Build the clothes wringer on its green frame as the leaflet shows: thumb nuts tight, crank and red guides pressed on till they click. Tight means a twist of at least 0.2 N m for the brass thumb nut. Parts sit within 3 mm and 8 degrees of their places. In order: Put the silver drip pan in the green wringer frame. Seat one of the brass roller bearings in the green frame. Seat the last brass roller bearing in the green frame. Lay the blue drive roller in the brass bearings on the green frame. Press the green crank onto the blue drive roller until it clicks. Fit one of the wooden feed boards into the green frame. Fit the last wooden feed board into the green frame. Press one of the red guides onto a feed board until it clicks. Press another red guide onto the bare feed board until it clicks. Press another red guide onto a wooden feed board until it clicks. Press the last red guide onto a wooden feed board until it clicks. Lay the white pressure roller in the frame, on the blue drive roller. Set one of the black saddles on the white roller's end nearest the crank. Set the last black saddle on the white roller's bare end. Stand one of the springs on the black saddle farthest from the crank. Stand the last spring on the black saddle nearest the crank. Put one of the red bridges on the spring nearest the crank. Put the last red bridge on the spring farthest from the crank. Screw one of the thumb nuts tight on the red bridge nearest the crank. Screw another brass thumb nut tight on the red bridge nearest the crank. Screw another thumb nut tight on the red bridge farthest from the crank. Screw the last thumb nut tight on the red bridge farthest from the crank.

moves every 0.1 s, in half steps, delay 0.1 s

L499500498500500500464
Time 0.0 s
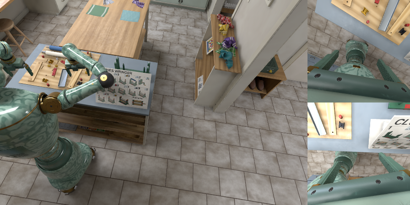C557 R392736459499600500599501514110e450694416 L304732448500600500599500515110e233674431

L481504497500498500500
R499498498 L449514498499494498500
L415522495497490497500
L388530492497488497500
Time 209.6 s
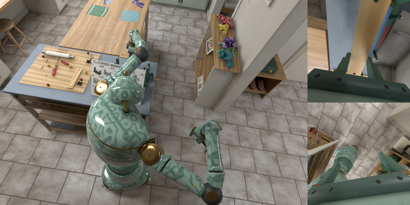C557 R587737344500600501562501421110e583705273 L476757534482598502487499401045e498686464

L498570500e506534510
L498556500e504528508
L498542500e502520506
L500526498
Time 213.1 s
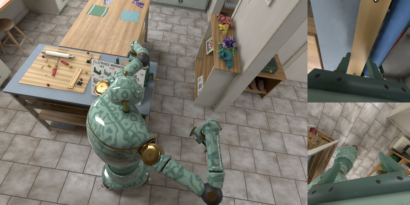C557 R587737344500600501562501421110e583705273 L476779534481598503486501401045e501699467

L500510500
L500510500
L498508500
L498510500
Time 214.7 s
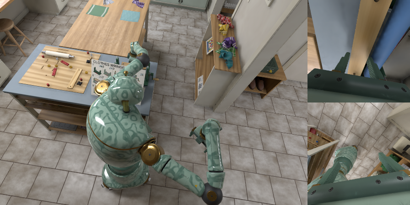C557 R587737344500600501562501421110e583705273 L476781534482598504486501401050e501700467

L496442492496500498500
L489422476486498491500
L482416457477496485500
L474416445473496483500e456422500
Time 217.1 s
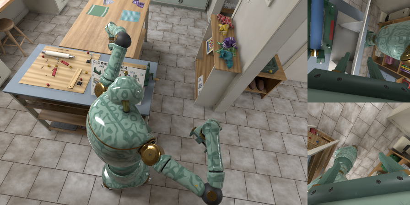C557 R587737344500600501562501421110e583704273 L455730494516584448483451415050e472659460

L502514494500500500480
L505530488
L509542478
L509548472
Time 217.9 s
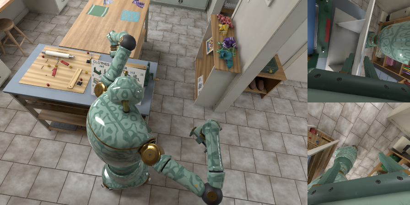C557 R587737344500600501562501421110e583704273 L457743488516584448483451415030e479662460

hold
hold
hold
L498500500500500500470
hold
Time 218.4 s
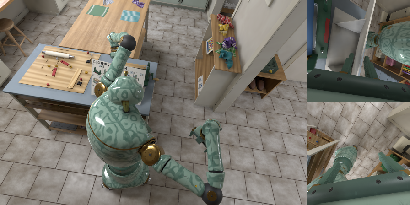C557 R587737344500600501562501421110e583705273 L458744487516584448483451415030e479663460

hold
L500500500
L500498502
L500494502
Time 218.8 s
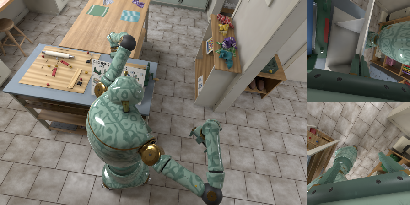C557 R587737344500600501562501421110e583705273 L457744487516584448483450415002e479663460

L502492498
L506494492502498500500
L511496486
L515496481498496500500
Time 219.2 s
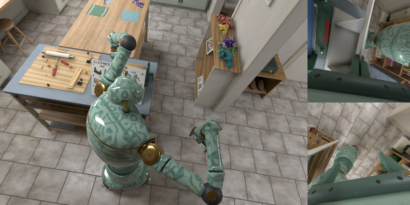C557 R587737344500600501562501421110e583705273 L459743486517584449484451414002e479662459

L519496475
L521496473498494500500
L523496473500494500500
L521498473498494500500
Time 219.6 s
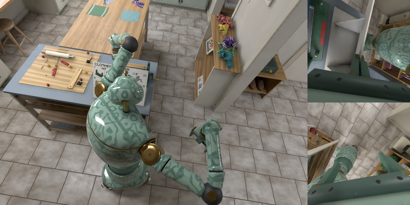C557 R587737344500600501562501421110e583705273 L463743481519584449488451414002e482660455

L517498475498496502500
L515498481498496500500
L513496487
L506498490498498500500
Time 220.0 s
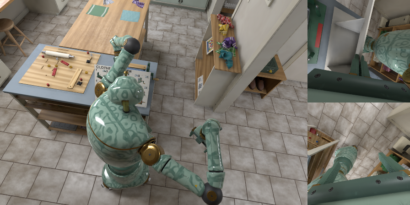C557 R587737344500600501562501421110e583705273 L467743477521584450490451413002e485659450

L502500494
L500504496
L500504498
hold
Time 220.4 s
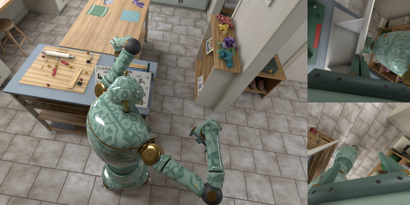C557 R587737344500600501562501421110e583705273 L468744475521584450491451414002e486659449

hold
hold
L498500500500500500527
hold
hold
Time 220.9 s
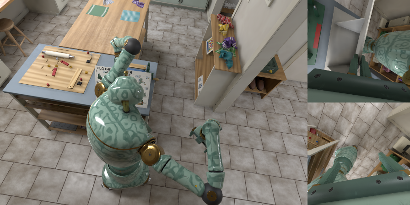C557 R587737344500600501562501421110e583705273 L468744475521584450491451414030e486660450

hold
L496484508
L491460524
L472446541502494504500e464480506
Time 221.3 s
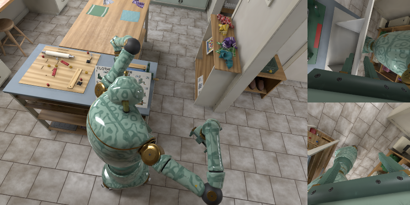C557 R587738344500600501562501421110e583705273 L467742477521584450491450414029e486659450

L445448558503484512500e455484520
L421474563505476518500
L403512558505470522500
L394540551507466524500
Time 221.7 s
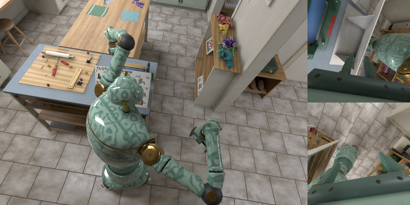C557 R587737344500600501562501421110e583704273 L454734489519587455507453412029e477657454

L388552545507464526500
L386556539507462526500e463544564
L384558533507462526500e455546562
L383558525507462524500
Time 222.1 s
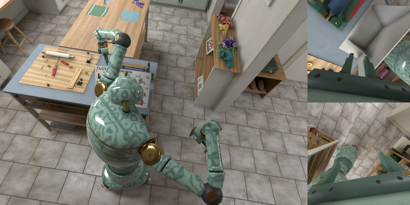C557 R587737344500600501562501421110e583705273 L428746499513592464542462418029e468668471

L383558519507462524500
L383556513509462522500
L382556507509462522500
L380556499511462522500
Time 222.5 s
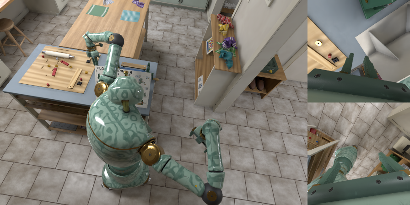C557 R587737344500600501562501421110e583705273 L404758502508595471568474431029e456679482

L380556493511460520500e431544527
L382556487511460520500e425542521
L383556481511460521500
L385556475511460519500
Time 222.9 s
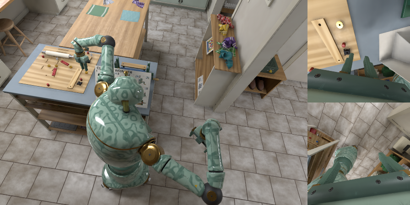C557 R587737344500600501562501421110e583705273 L382768501503598479585487450029e444686486

L387556471509460516500
L399558472505464514500
L421556477502470510500
L449548484500476506500
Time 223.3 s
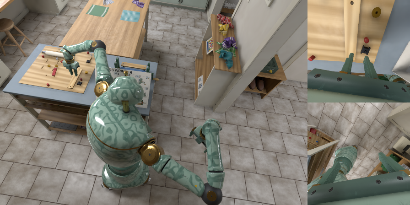C557 R587737344500600501562501421110e583705273 L359782495498599483597498477029e424699487

L470538491500482506500
L484524493500490504500
L494510498
hold
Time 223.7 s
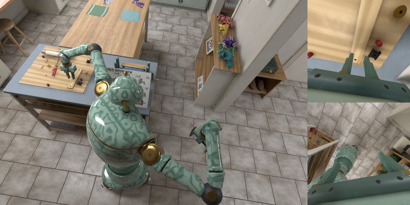C557 R587737344500600501562501421110e583705273 L355787494498598483599500485029e419703486

hold
hold
L499506514500500500528
L499514526
L499532522500502502500
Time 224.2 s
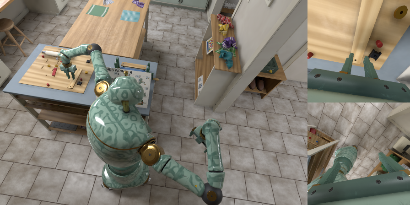C557 R587737344500600501562501421110e583705273 L355788496498598483599500485050e418705486

L499548512
L498546504
L498534500
L500522500
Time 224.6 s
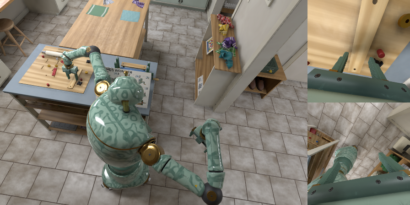C557 R587737344500600501562501421110e583705273 L354796498497598482599500484057e416708486

L500514500
hold
L500502500
hold
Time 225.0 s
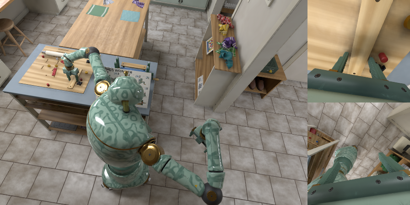C557 R587737344500600501562501421110e583705273 L354800498497598483599501485057e415710486

hold
L500498500500500500460
L500498500500500500460
L500500500502500500460
L500500500500500500490
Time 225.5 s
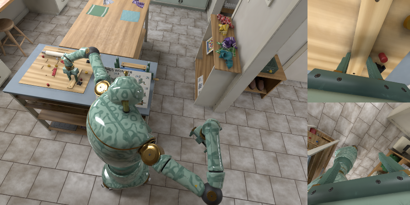C557 R587737344500600501562501421110e583705273 L354800498497598483599501484045e415710486

L500498500500500500490
L500482498500500500490
L500464500
L500444498e514472503
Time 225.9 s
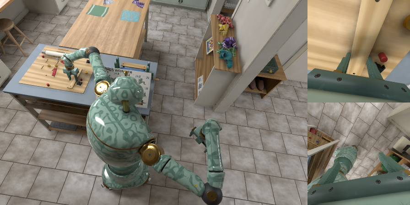C557 R587737344500600501562501421110e583705273 L355797498496598483599501485045e417708486

L500434500e514464501
L500440500e512470501
L498452500e512482501
L498466498
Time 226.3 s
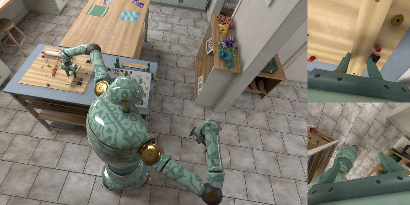C557 R587737344500600501562501421110e583704273 L355785498496598483599501484045e420702486

L500478498
L500488500
hold
hold
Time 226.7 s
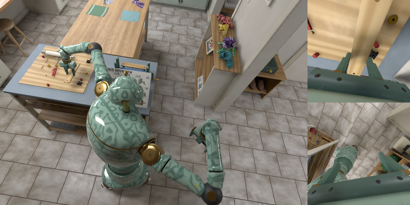C557 R587737344500600501562501421110e583705273 L355781498496598483599501484045e420701486

hold
B501499500
B505495499
B511487498
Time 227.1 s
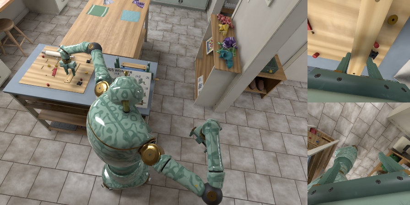C557 R587737344500600501562501421110e583705273 L355781498497598483599501484045e421701486

B518479497
B523474496
B524474496
B520478496
